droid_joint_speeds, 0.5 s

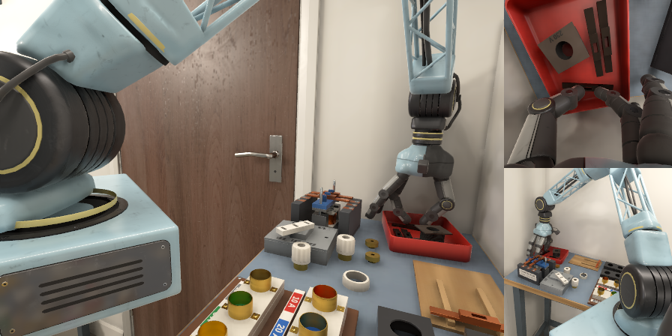R joints 32 47 38 95 -34 51 -93, 769 -70 37, 0 2 -100, -37 93 2, 16, tips 0 -18 176, 30 99 175, 0 22 178, -30 95 177. Torso joints 479. Camera 88 -397 264, 53 83 -17, 84 -54 0

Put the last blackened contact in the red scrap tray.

[0.00, 0.00, 0.00, 0.00, 0.00, 0.00, 0.00, 0.79, 0.000, -0.048, 0.009, 0.000, 0.048, -0.035, 0.000, 0.049, 0.016, 0.000, 0.056, -0.035, 0.000]
